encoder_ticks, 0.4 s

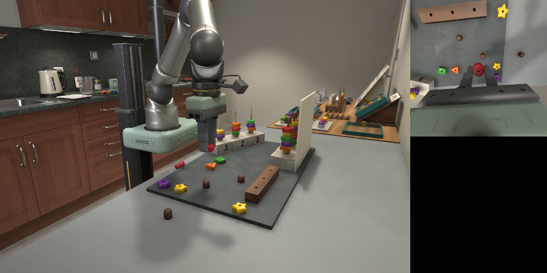R joints 16 37 -36 88 23 62 -55, 472 -367 117, 0 -1 -100, -3 -100 1, 26. Torso joints 501. Base. Camera 761 -892 314, -47 84 -28, 87 49 -2
2233,2470,1644,3051,2312,2754,1419,26,501,0,0,2048

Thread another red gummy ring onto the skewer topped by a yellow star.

2091,2319,1605,3213,2239,2730,1513,25,502,0,0,2048
